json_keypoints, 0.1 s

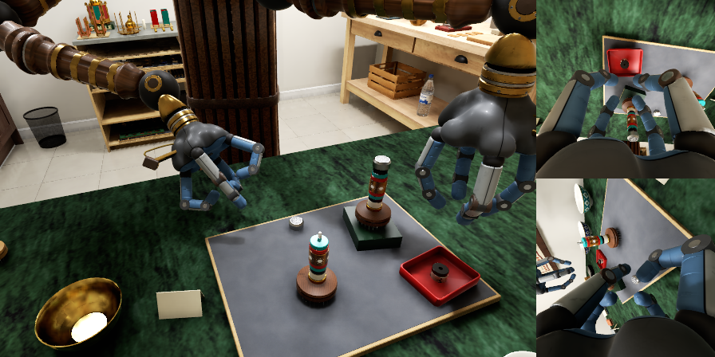R 721 108 123, 53 59 -62, -80 11 -58, 15, tips 0 0 178, 35 0 132, 0 34 132, -34 0 132. L 823 474 193, 0 0 -100, 96 -29 0, 43, tips 0 31 179, 32 0 179, 0 -31 179, -32 0 179. Base. Camera 1256 190 527, -83 -4 -55, -2 100 -3
{"right": {"points": [657.6, 37.6, 196.8, 734.7, 105.9, 132.9, 706.9, 109.6, 112.7], "thumb": [0.0, 0.1, 178.4], "index": [34.5, 0.4, 132.2], "middle": [0.0, 34.3, 132.5], "ring": [-34.3, 0.1, 131.8]}, "left": {"points": [823.3, 474.3, 312.8, 853.1, 464.8, 192.7, 792.5, 483.2, 192.9], "thumb": [0.0, 31.4, 178.9], "index": [31.6, 0.0, 179.2], "middle": [-0.2, -31.5, 179.0], "ring": [-31.5, 0.3, 179.0]}, "base": [0.0, 0.0, 0.000]}

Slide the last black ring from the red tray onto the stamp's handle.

{"right": {"points": [657.8, 37.3, 196.6, 734.8, 105.7, 132.6, 707.2, 109.4, 112.6], "index": [34.6, 0.4, 132.1], "middle": [0.0, 34.4, 132.4], "ring": [-34.4, 0.1, 131.7]}, "left": {"points": [823.5, 477.7, 264.5, 853.6, 468.9, 144.5, 793.3, 487.3, 144.6], "thumb": [0.0, 30.9, 178.9], "index": [31.7, 0.0, 179.2], "middle": [-0.2, -31.2, 179.0], "ring": [-32.1, 0.3, 179.0]}}
